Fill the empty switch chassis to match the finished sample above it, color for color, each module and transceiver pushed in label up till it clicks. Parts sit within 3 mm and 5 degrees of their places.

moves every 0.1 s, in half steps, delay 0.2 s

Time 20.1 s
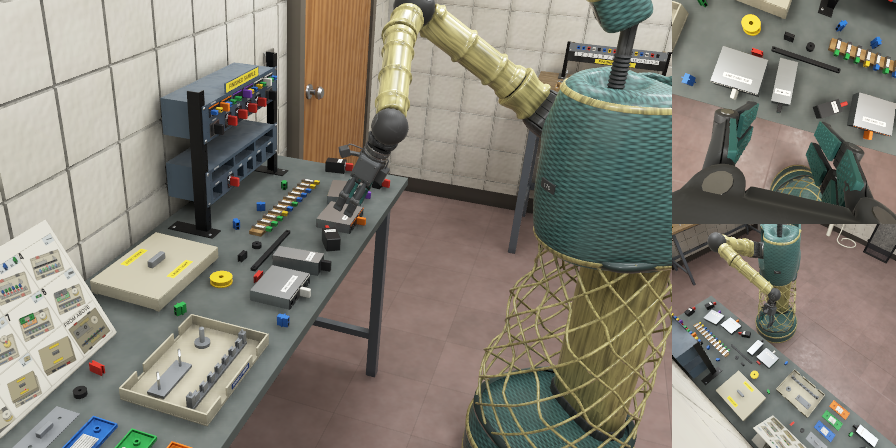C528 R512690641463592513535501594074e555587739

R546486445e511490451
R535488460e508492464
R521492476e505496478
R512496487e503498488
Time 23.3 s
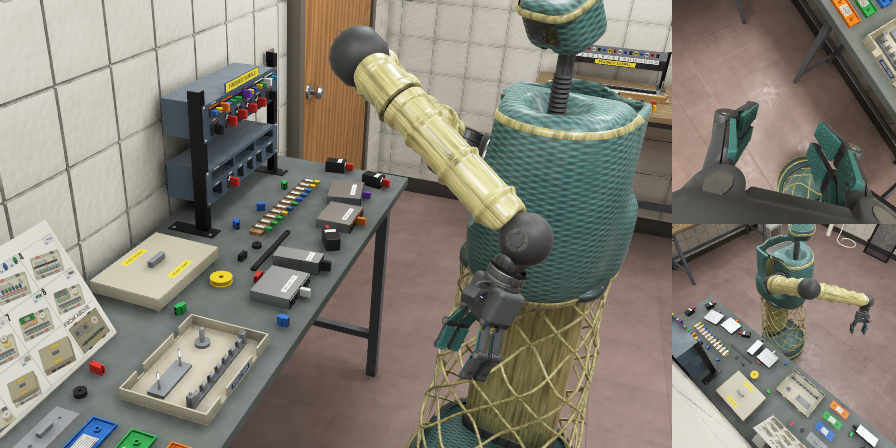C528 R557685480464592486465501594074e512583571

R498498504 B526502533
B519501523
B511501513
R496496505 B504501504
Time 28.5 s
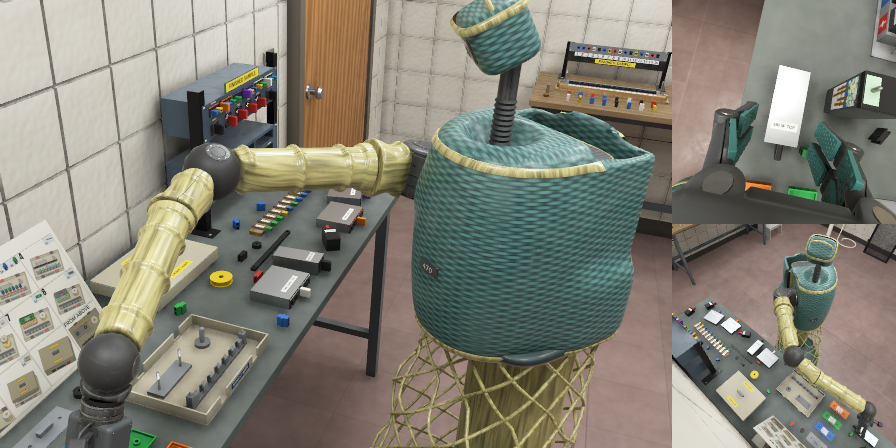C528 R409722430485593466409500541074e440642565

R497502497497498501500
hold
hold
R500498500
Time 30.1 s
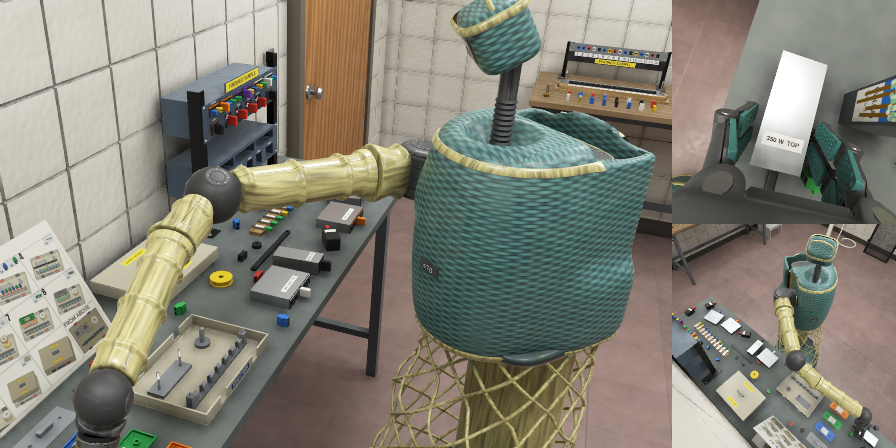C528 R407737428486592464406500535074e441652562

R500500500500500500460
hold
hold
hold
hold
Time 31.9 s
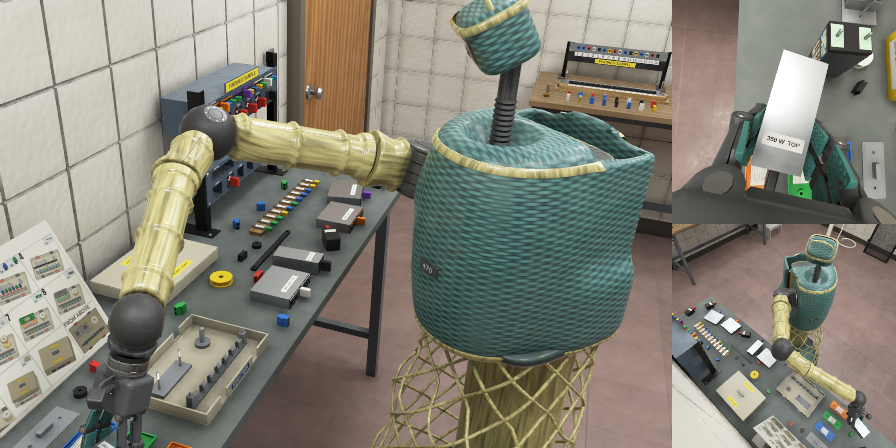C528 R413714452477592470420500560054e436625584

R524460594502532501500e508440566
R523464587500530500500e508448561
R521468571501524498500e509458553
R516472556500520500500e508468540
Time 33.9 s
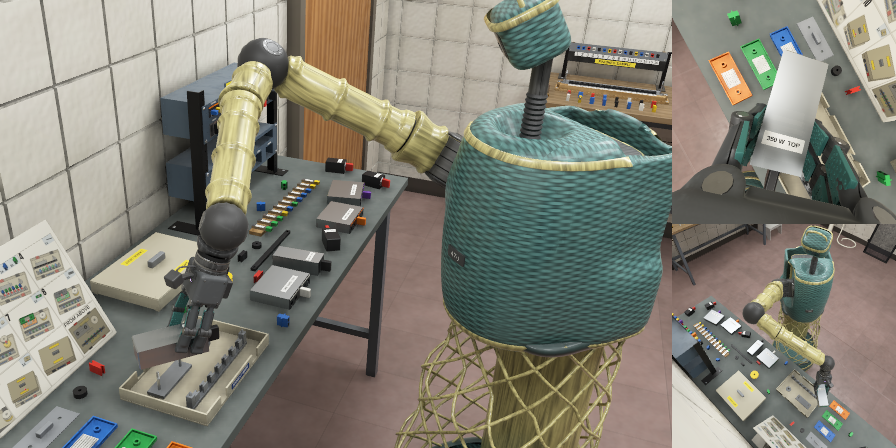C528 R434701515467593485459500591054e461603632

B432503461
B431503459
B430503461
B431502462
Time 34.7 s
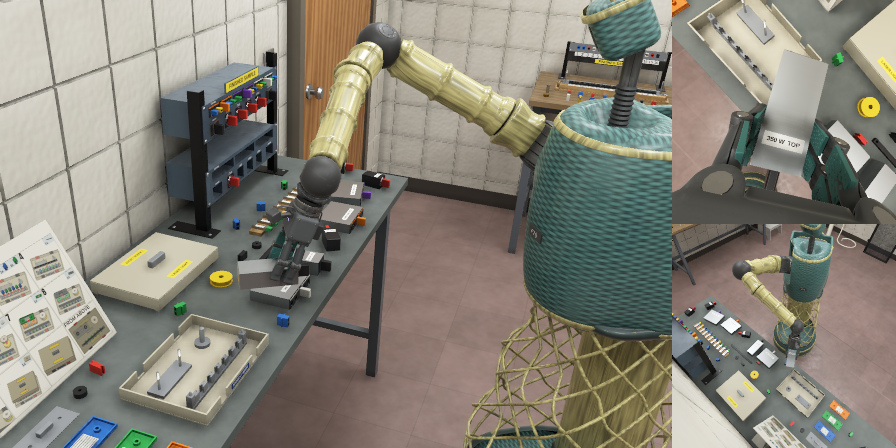C528 R476700578464593493482500598054e528603685

R499498497 B455501474
R500498496 B463501480
B472501484
R497498497 B480501489
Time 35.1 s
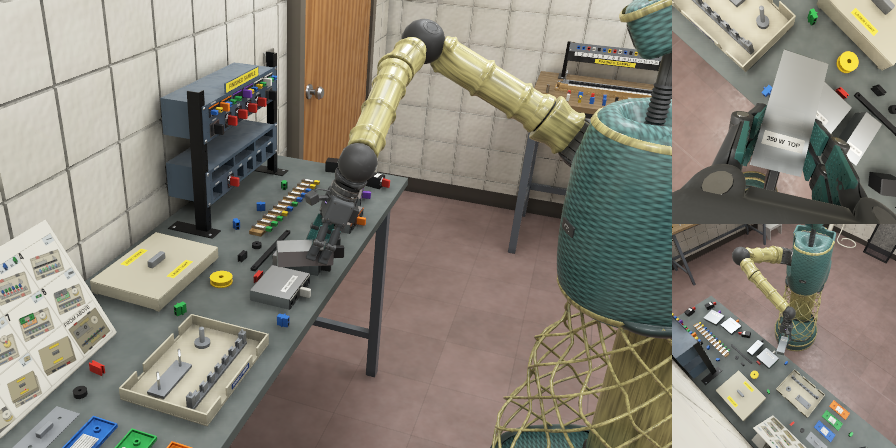C528 R495700599463593496490500600054e558603702

B489501494
B499500494
B510500485
B521500469
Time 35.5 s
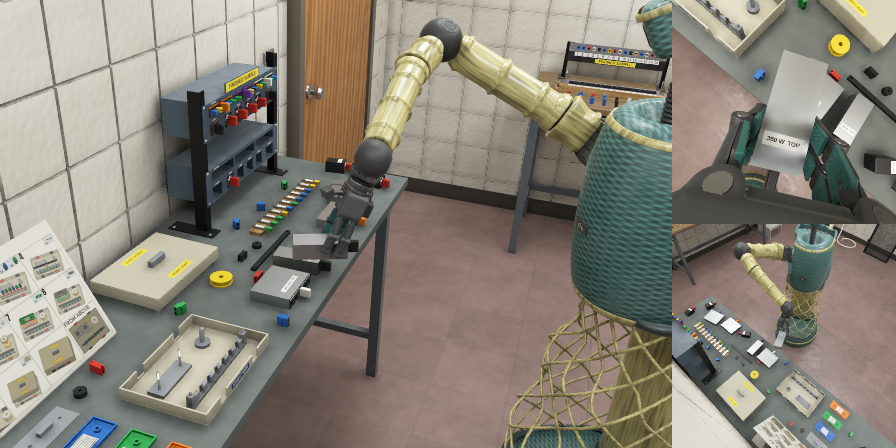C528 R501700605463593498494500600054e570603707

R498500506 B530499452
R499498508 B538498439
B543498433
B546497430
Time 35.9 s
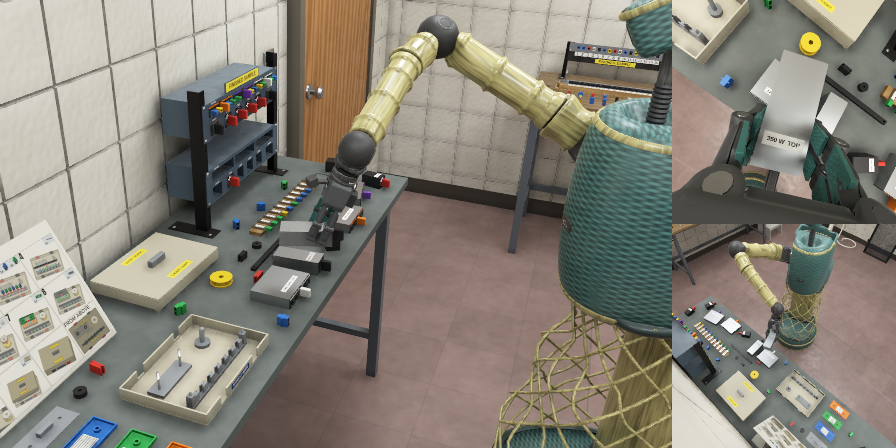C528 R491701625463593502504500600054e570603717

R501498498 B546497429
B543497434
B538498443
B530499455
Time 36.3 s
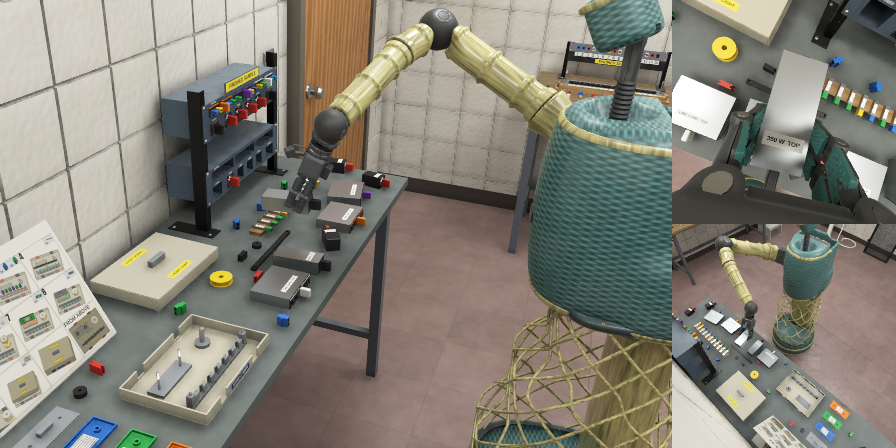C528 R477701670464593509524500597054e574603743

B521499469
R503492493 B510500484
R501492492
hold
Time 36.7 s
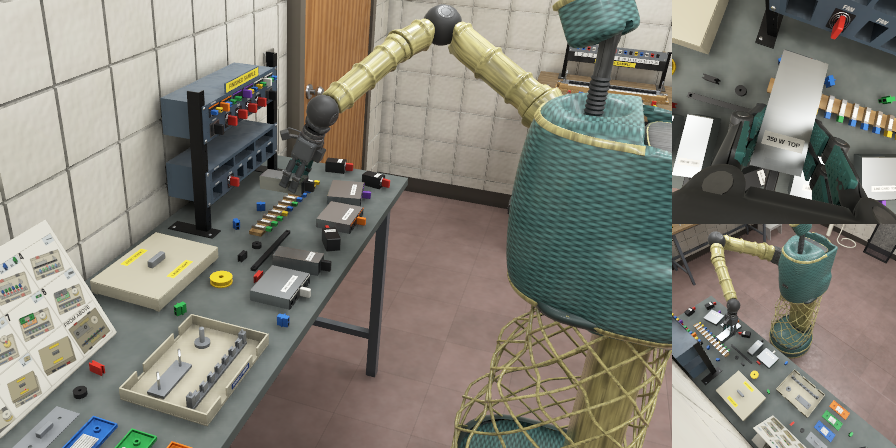C528 R473701697466593513536500593054e580603760

hold
hold
hold
hold
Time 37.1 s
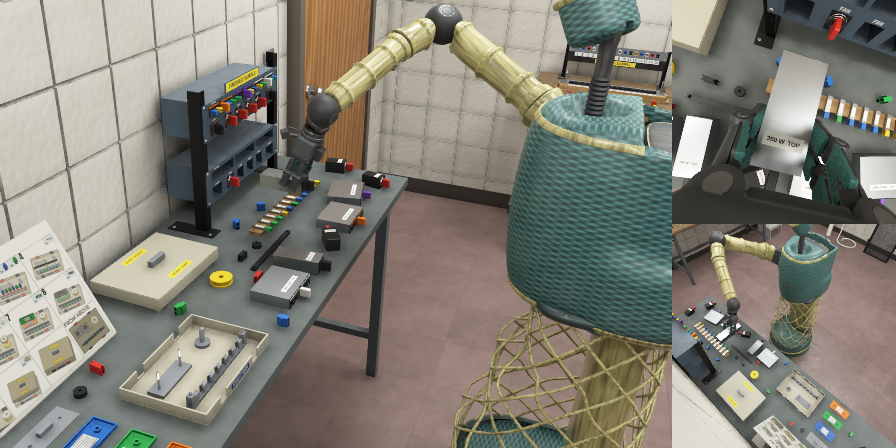C528 R473700696466593514536500593054e580603760

hold
hold
hold
R473512502
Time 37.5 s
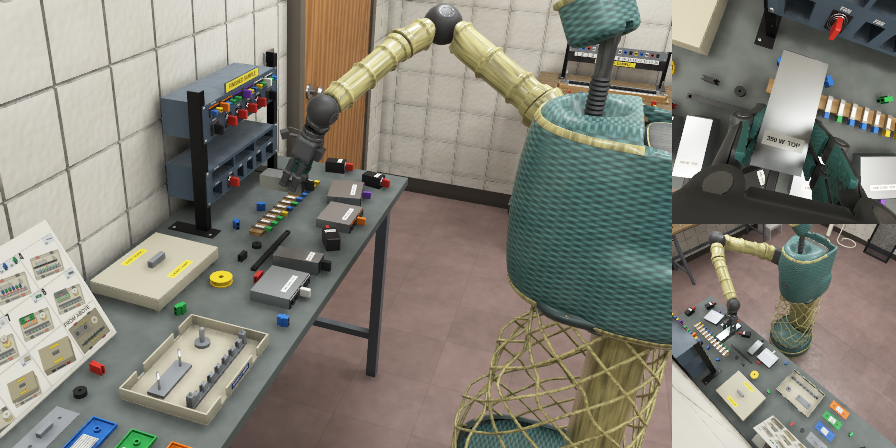C528 R473700696466593513536500593054e579603760

R445528503
R430540502e453544477
R428540503501498503500
R435532506
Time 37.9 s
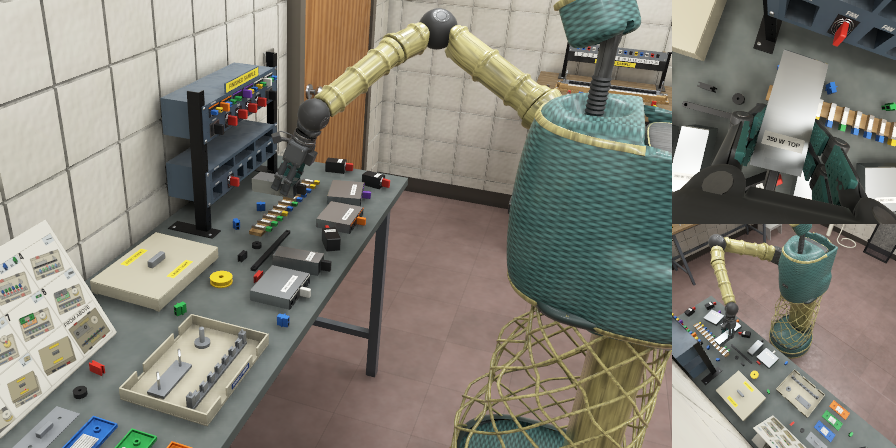C528 R466705697466593513536500593054e575606758

R441522508
R446518506e468534478
R452516506
R467508506
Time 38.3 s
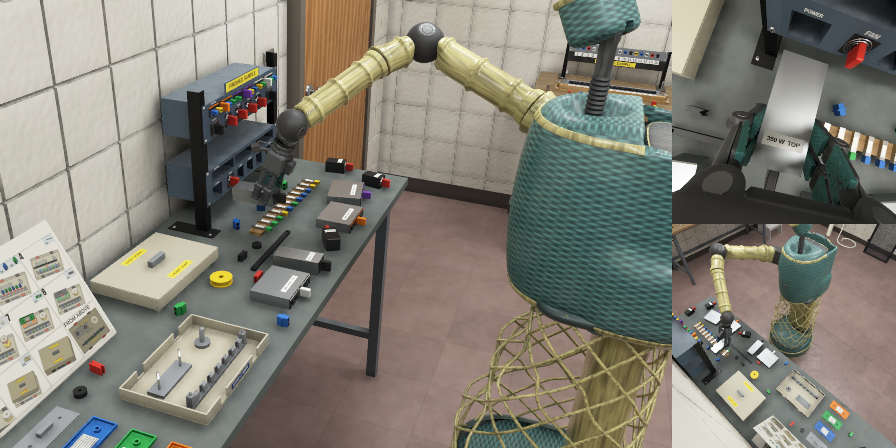C528 R452712698466593513535500594054e566615752

R483498504
R496494500
hold
hold
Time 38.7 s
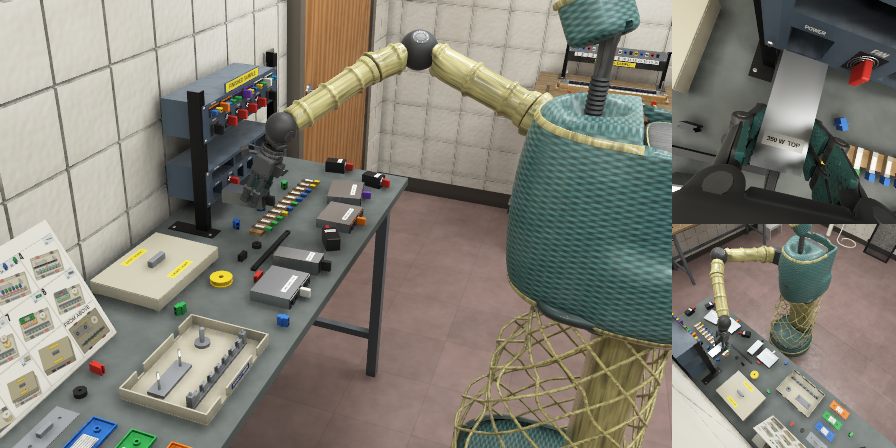C528 R445715700465593513535500594054e562620750

R500496500
R497494501
R484496507501500503500
R469498511500498504500
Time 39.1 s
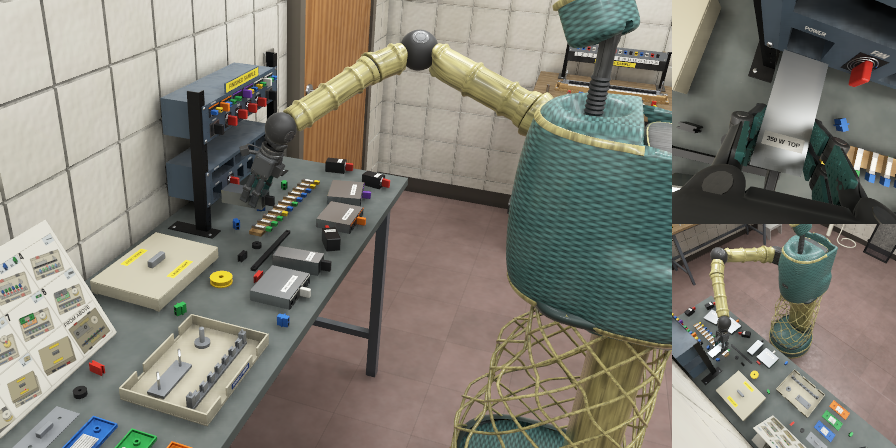C528 R445715700465593513535500594054e562620749

R469500511
R477496508e491516496
R483494506
R483494506
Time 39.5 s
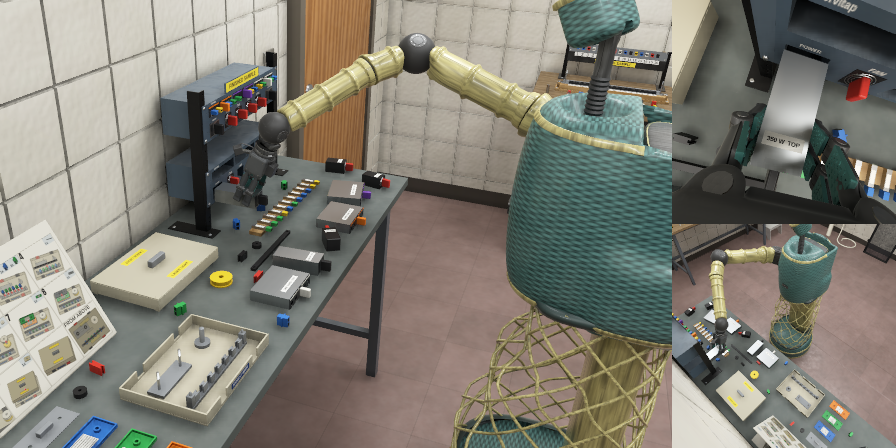C528 R440715702464593513534500594054e561622748

R488496504
hold
R502496501501500503500
hold
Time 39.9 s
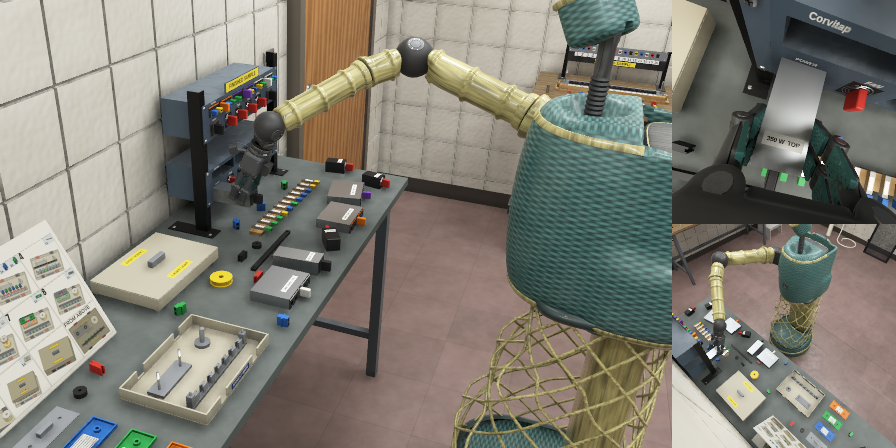C528 R436715703464592513535500594054e559624747

R501496498
hold
hold
R485494505
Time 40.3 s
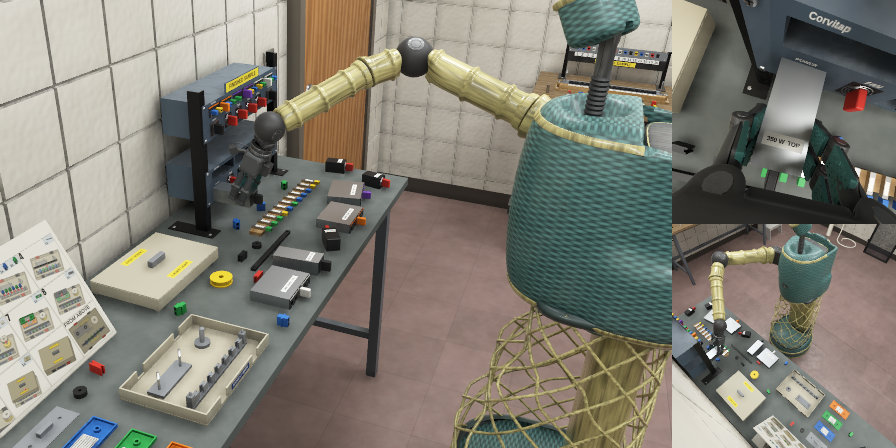C528 R436715703464592513535500594054e559624747

R469494511
R460496514
R461496512
R465496512e482526486
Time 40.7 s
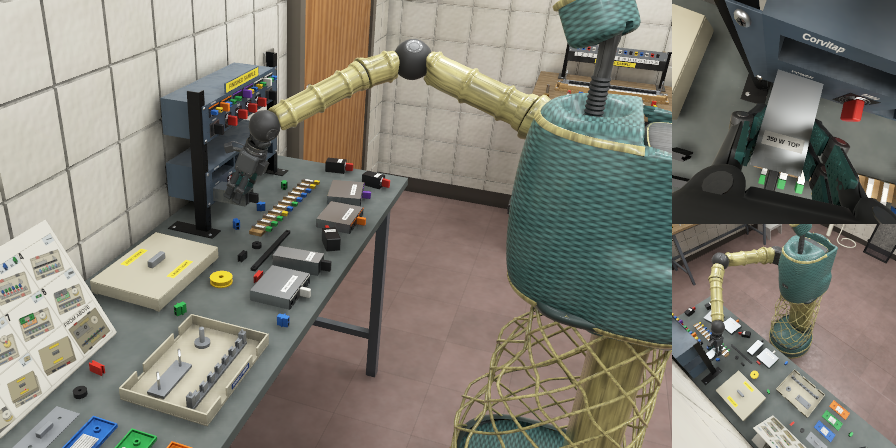C528 R432715705464592513535500594054e558626746

R469494511e485524490
R483496506e492510493
Re497498497
hold
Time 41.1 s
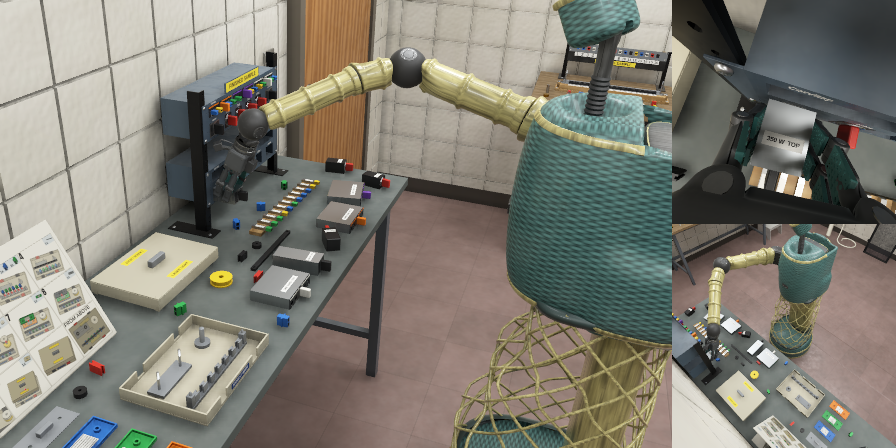C528 R424715708464592513535500594054e554631742

hold
R500500500500500500512
R500498500
hold
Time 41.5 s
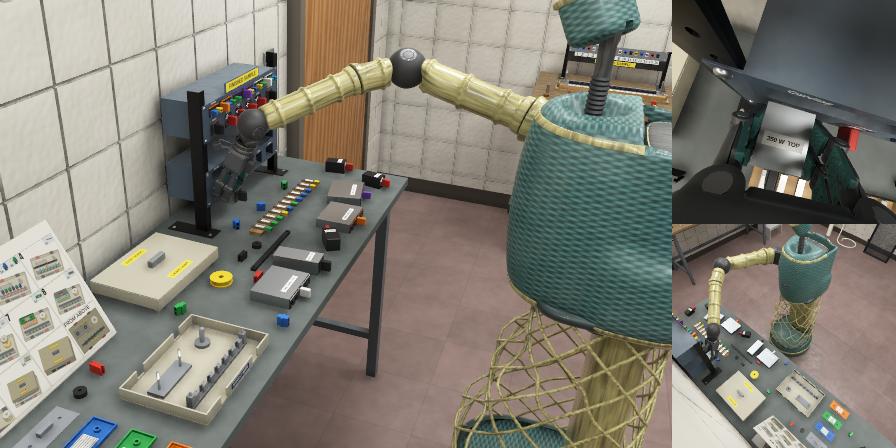C528 R424715708464592513535500594054e554631742

hold
R505502498
R523500492
R544498483
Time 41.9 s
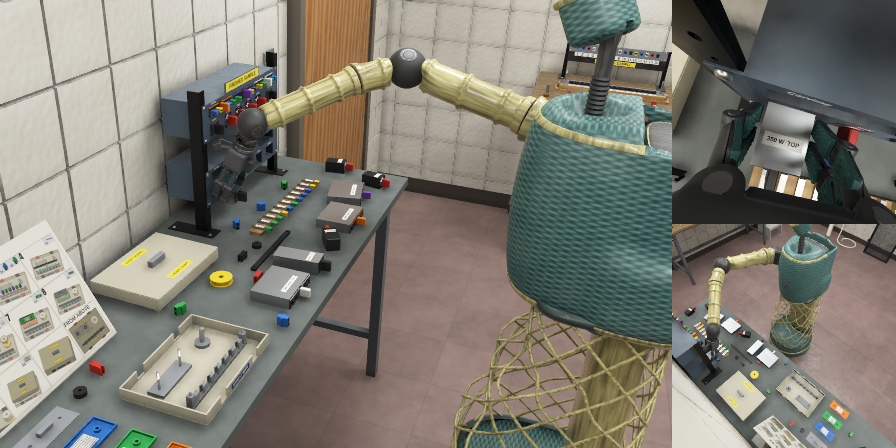C528 R424715708464592513535500594066e554631742

R564498476e527466528
R571500475e530466532
R555504481e523478524
R532506489e511488511
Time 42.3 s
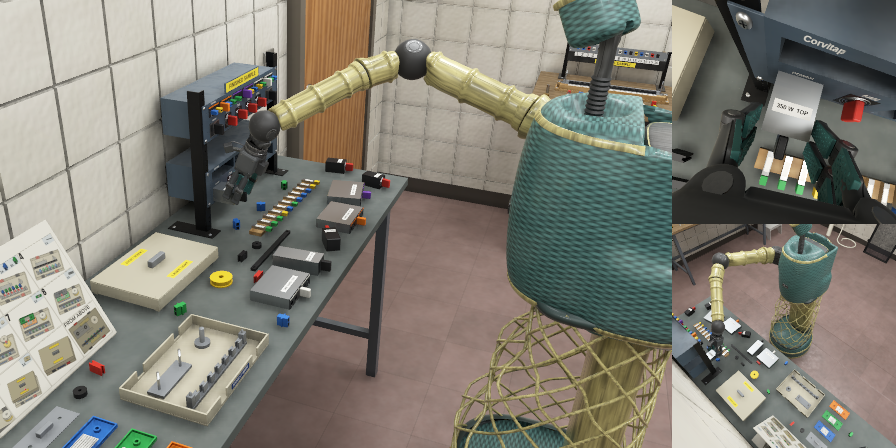C528 R435715704463592513535500594066e558626745

R513508494499500497500
R503502497
hold
hold
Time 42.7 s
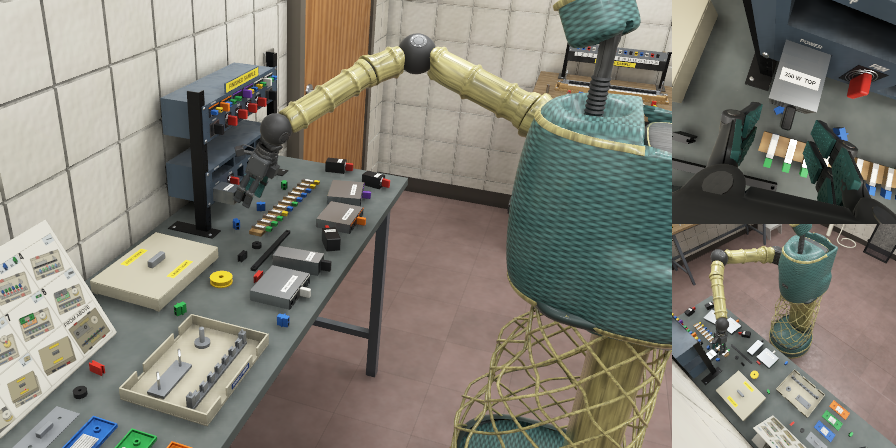C528 R441716702464592513535501594066e561622749

hold
R499500497500500500460
R501500498500500500460
R500500500500500500460
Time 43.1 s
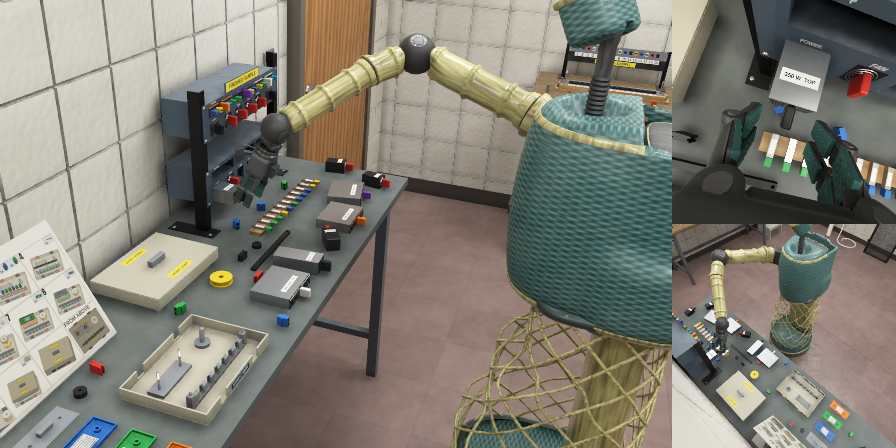C528 R441716702464592513535501594066e561622749

R500500500500500500460
R501500498500500500478
hold
hold
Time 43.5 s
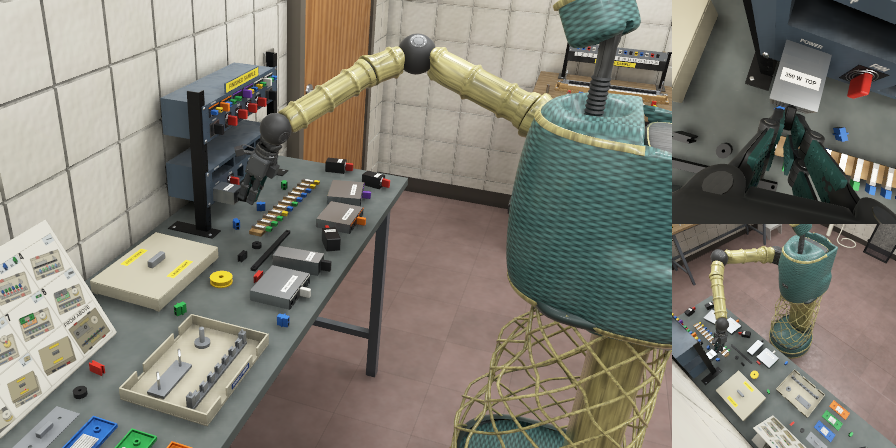C528 R441716702464592513535501594012e561622749

hold
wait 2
R477500508
R455500516
R435500523e476536479
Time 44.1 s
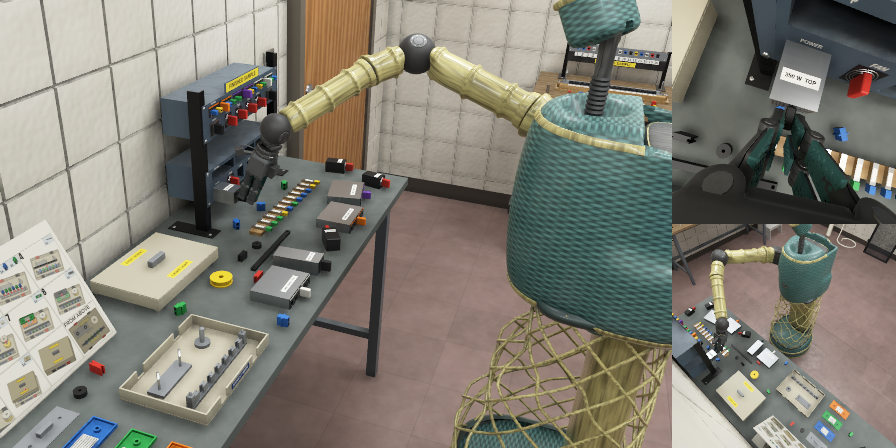C528 R441716702464592513535500594012e561622749

R432500524e475538477
R442500522e476532475
R449498518e479526477
R460498514
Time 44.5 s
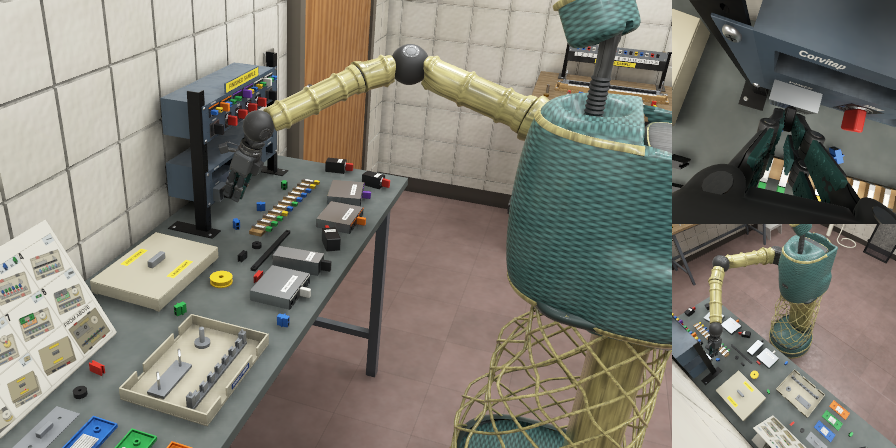C528 R430716706466593512535501594012e556629744

R462498513
R462498515
hold
hold
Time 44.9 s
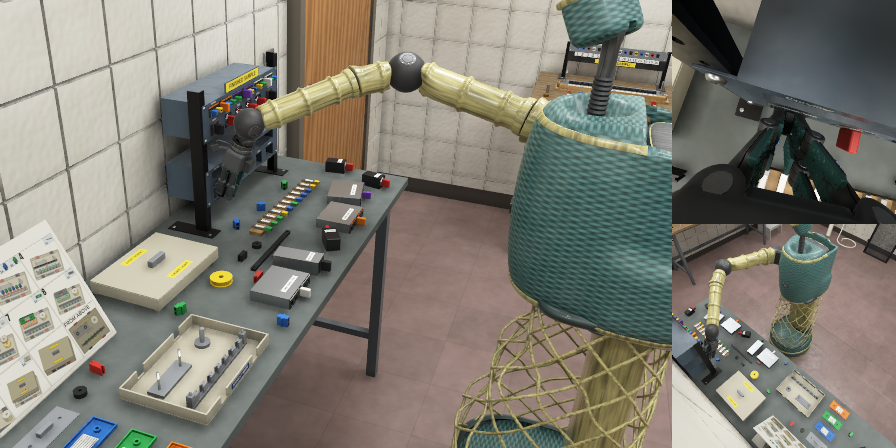C528 R424716708467594512535500594012e552634739

R479500509
R490500504
R498500499
R503500497
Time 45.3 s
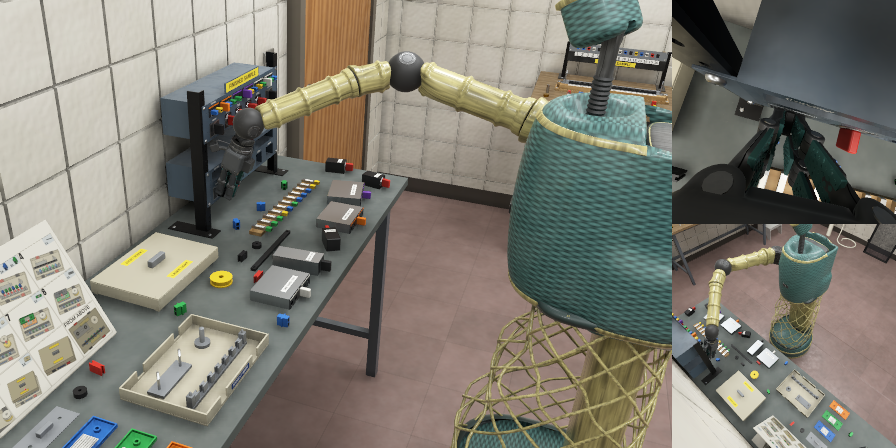C528 R424716708467594512535500594012e552634739

R506500496
hold
hold
R503498497500500500515
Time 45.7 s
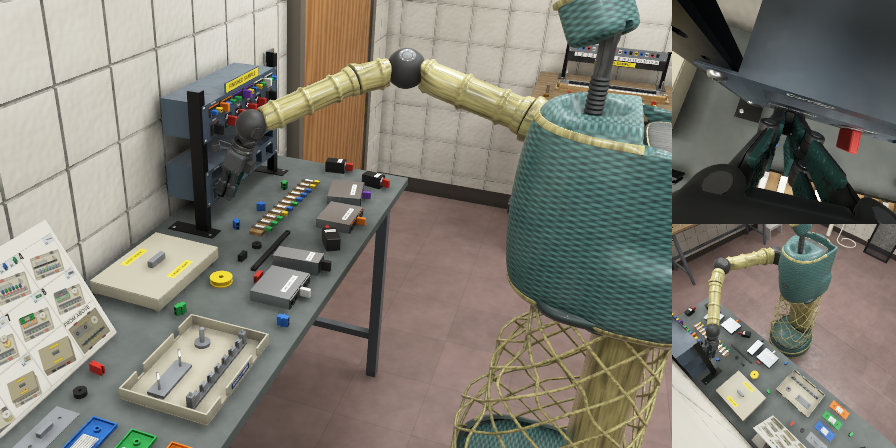C528 R424716708464593513535501594012e553631741

hold
hold
R502500501
R505500498
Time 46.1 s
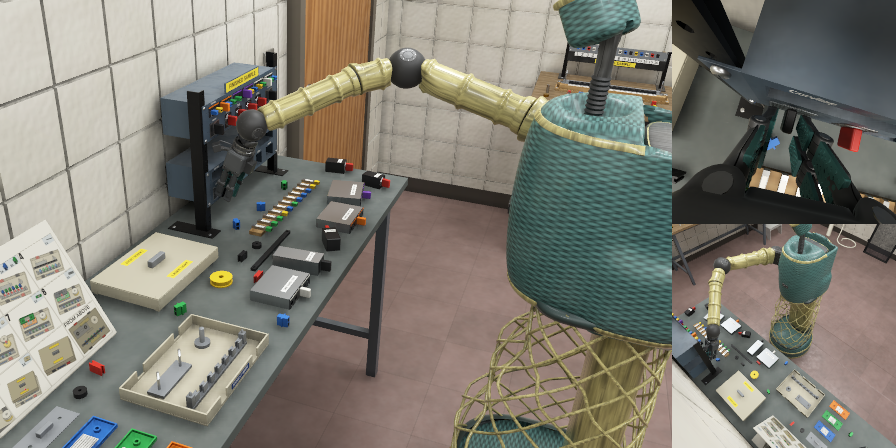C528 R424716707464593513535501594027e553631741

R529492488e518484520
R555484475500498500540e527468530
R574486461500498500540e530456527
R577494449500498500540e527456519
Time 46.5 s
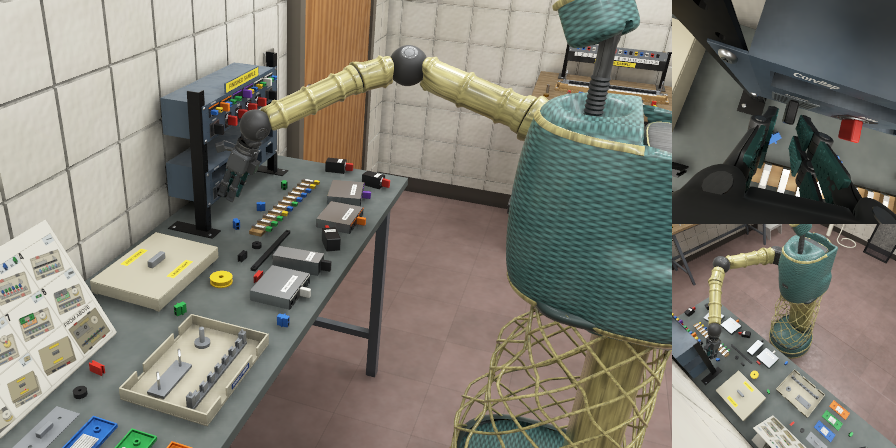C528 R428715706464593513535501594027e555629743

R573504437501498498521e519464508
R568510433e512470498
R566512432501498498500e507472492
R567512430e506474491
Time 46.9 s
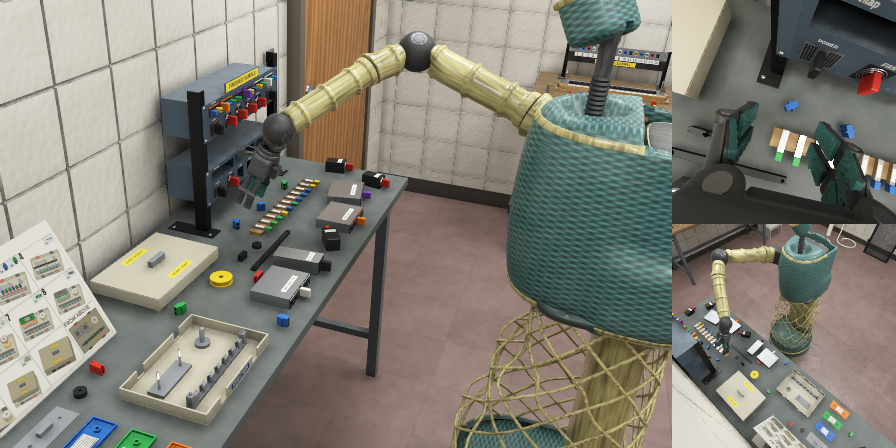C528 R444715694464592513533500594074e561620747

R565512429499498497500e503476488
R565512429499496497500e500478483
R569512426e499478480
R571512425500498500500e496480477
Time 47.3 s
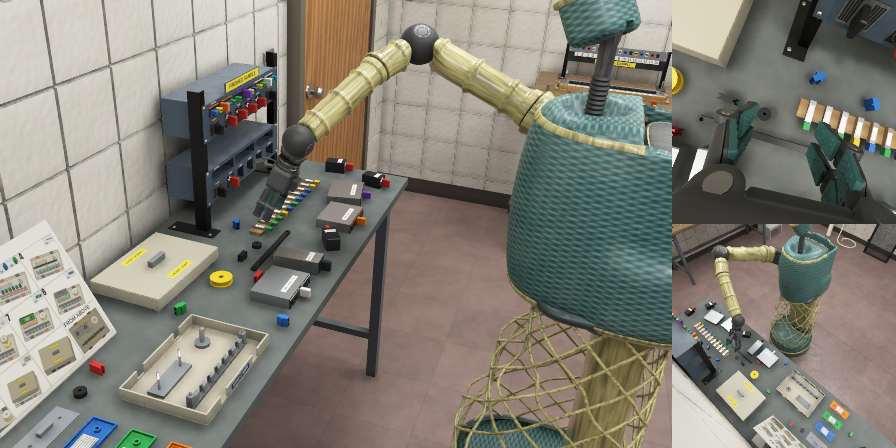C528 R459717679464592512532500595074e562614745

R572512423500498500500e493480474
R573514422499496497500e491482468
R569512425e490484466
R564510433501498498500e491488468
